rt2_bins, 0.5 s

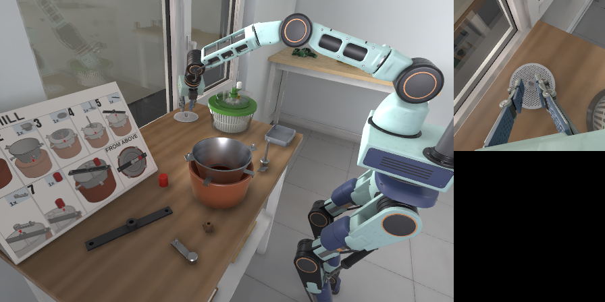R 808 -6 55, 40 -36 -84, -68 -73 0, 26. Base. Camera 176 896 547, 35 -76 -55, -88 -46 8

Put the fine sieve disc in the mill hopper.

0 132 124 108 128 128 128 208 128 128 128
